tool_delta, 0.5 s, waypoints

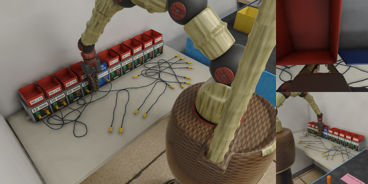R -260 830 952, 2 100 -1, 73 0 68, 11. Base. Camera 883, -1 68 74, 100 2 0

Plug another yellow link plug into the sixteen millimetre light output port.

R501500501500501500515 B500500500
